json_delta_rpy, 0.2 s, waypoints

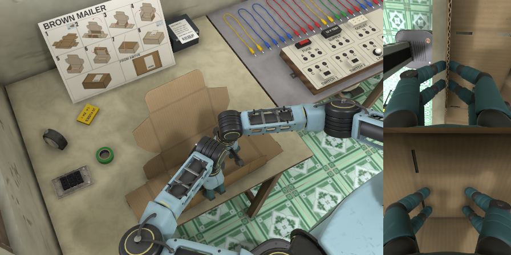R 475 40 19, 6 0 -100, -1 100 0, 55, tips 19 -35 131, 19 36 131, -19 35 131, -19 -35 131. L 387 148 58, -9 0 -100, 100 1 -9, 0, tips 18 7 127, 19 -8 127, -19 -9 128, -19 6 126. Base. Camera 94 435 1098, 42 -30 -86, -53 -85 3

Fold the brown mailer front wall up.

{"right": {"position": {"x": -0.6, "y": -1.1, "z": -9.9}, "rotation": {"roll": 0.3, "pitch": -0.4, "yaw": 0.2}, "grip": 0.63, "thumb": {"thumb_x": -0.2, "thumb_y": -3.6, "thumb_z": 0.7}, "index": {"index_x": 0.0, "index_y": 11.2, "index_z": 1.0}, "middle": {"middle_x": 0.0, "middle_y": -0.1, "middle_z": 0.1}, "ring": {"ring_x": 0.0, "ring_y": -0.6, "ring_z": 0.0}}, "left": {"position": {"x": -21.6, "y": -1.4, "z": 2.3}, "rotation": {"roll": -0.2, "pitch": -19.0, "yaw": 0.1}, "thumb": {"thumb_x": 0.0, "thumb_y": -3.8, "thumb_z": -1.8}, "index": {"index_x": 0.0, "index_y": 9.0, "index_z": -4.1}, "middle": {"middle_x": 0.0, "middle_y": 10.4, "middle_z": -5.1}, "ring": {"ring_x": 0.0, "ring_y": -9.1, "ring_z": -4.8}}, "base": {"forward": -0.4, "left": -0.8, "turn_left": 0.0}}
